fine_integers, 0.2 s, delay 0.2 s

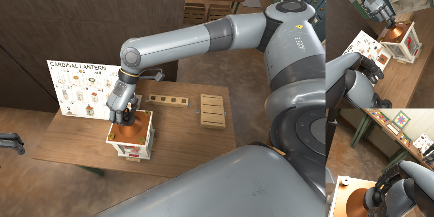R 411 -18 1127, 0 0 -100, -51 86 0, 40, tips 17 18 123, 26 75 124, 6 75 125, -13 40 66. L 385 328 1168, 0 1 -100, -50 87 1, 45, tips 17 -16 123, 26 -77 125, 6 -77 125, -13 -40 66. Base. Head -23 57. Camera 114 -28 1593, 50 -21 -84, -39 -92 0
41123,-1829,112713,-8296,30292,9,4021,1674,1834,12347,2612,7523,12449,560,7486,12458,-1313,4038,6629,38484,32842,116782,8101,-30322,-123,4454,1687,-1619,12341,2630,-7721,12479,560,-7725,12482,-1312,-4031,6642,0,0,0,-4014,10008

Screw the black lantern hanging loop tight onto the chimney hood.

41161,-1664,112794,-20034,24253,172,4020,1672,1823,12338,2629,7499,12434,560,7476,12463,-1322,4028,6629,38521,32896,116774,8100,-30316,-107,4451,1679,-1630,12341,2680,-7700,12479,560,-7710,12477,-1330,-4015,6624,0,0,-2,-4008,10007
